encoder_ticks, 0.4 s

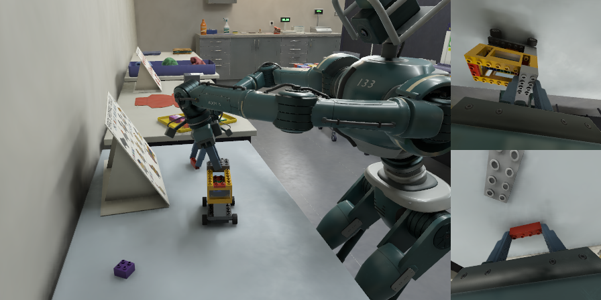R joints 84 65 -99 100 -105 57 29, 515 -335 24, 34 7 -94, -18 98 1, 62. L joints 94 -5 -95 47 110 -103 44, 489 -29 137, -34 4 -94, -15 -99 1, 30. Torso joints 300. Base. Camera 642 894 533, -18 -92 -36, -98 19 0
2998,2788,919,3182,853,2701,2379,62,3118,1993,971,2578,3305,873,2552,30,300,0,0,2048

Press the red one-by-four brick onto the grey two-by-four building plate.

2996,2787,918,3179,854,2700,2377,52,3118,1994,971,2581,3304,873,2554,1,300,0,0,2048
